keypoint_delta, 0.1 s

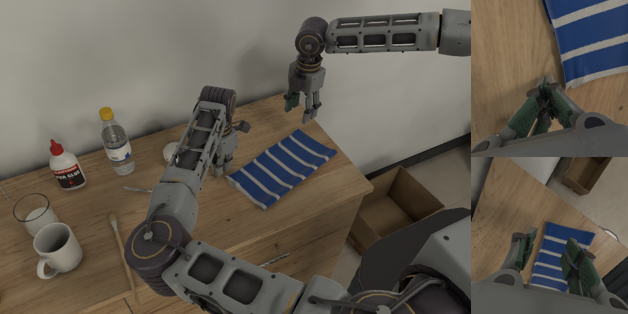R 181 738 837, 0 100 0, 67 0 -74, 55. L -44 824 696, 1 100 -1, 67 -1 -74, 0. Camera 1707, -1 75 66, 100 1 0

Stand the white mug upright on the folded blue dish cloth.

R500500500500501500500501500 L505504494500501501500501501
